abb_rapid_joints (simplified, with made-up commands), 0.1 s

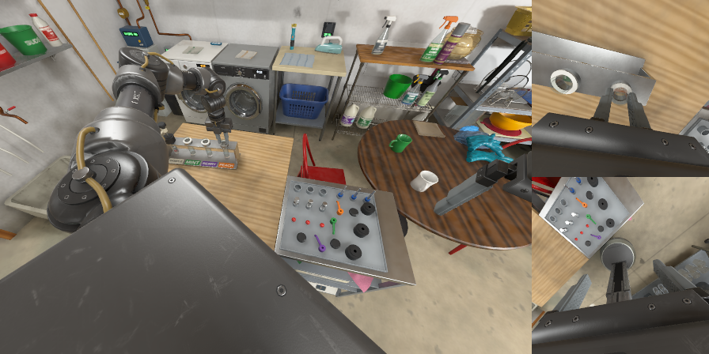R joints 158 15 -126 125 -40 46 -160, 367 -124 1359, 0 0 -100, 0 -100 0, 110. L joints 95 65 -125 67 -62 13 -50, 464 647 1001, 0 0 -100, 58 -82 0, 27. Torso joints 901. Base. Head 42 53. Camera 106 50 1588, 45 40 -80, 66 -75 0
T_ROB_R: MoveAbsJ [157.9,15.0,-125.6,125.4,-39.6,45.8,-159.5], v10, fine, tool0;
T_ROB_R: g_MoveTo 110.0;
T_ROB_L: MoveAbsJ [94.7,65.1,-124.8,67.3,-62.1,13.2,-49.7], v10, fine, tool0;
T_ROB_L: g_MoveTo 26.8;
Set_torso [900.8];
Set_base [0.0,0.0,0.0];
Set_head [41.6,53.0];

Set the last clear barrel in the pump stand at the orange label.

T_ROB_L: g_MoveTo 39.8;
